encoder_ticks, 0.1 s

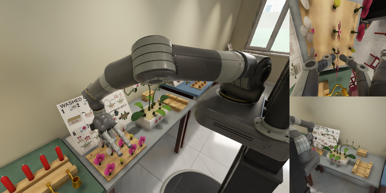R joints -68 77 -53 86 44 87 147, 478 342 75, -31 1 -95, -95 -2 31, 9, tips 0 -18 175, 30 125 157, 0 15 178, -30 124 157. Torso joints 838. Base. Camera 24 621 642, 56 -67 -48, -76 -65 3
1270,2930,1446,3021,2551,3036,3723,9,0,-18,175,30,125,157,0,15,178,-30,124,157,838,0,0,2048

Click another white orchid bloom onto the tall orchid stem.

1270,2932,1447,3022,2555,3032,3723,1,0,-14,175,30,124,157,0,10,178,-30,124,157,838,0,0,2048
